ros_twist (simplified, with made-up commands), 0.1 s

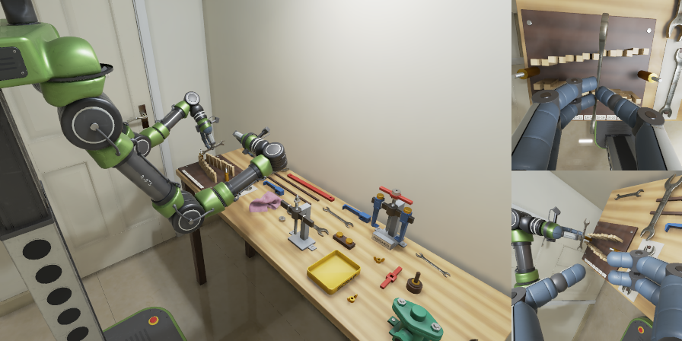R 624 -37 1140, 31 84 -44, 49 -54 -68, 23, tips 0 -21 129, 12 19 131, -12 19 131. L 645 290 1005, 20 -6 -98, -5 -100 5, 0, tips 0 7 144, 12 -7 146, -12 -7 146. Base. Camera -20 -980 1679, 51 70 -50, 80 -60 -2

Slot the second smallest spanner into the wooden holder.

right_twist: {linear: {x: 0.000, y: 0.000, z: 0.000}, angular: {x: 0.00, y: 0.00, z: 0.00}}
right_gripper: {position: 0.023}
right_thumb: {thumb_x: 0.000, thumb_y: 0.000, thumb_z: 0.000}
right_index: {index_x: 0.000, index_y: 0.000, index_z: 0.000}
right_middle: {middle_x: 0.000, middle_y: 0.000, middle_z: 0.000}
left_twist: {linear: {x: 0.013, y: 0.141, z: -0.135}, angular: {x: 0.28, y: 0.33, z: 0.12}}
left_gripper: {position: 0.000}
left_thumb: {thumb_x: 0.000, thumb_y: 0.000, thumb_z: 0.000}
left_index: {index_x: 0.000, index_y: 0.000, index_z: 0.000}
left_middle: {middle_x: 0.000, middle_y: 0.000, middle_z: 0.000}
cmd_vel: {linear: {x: 0.000, y: 0.000}, angular: {z: 0.00}}
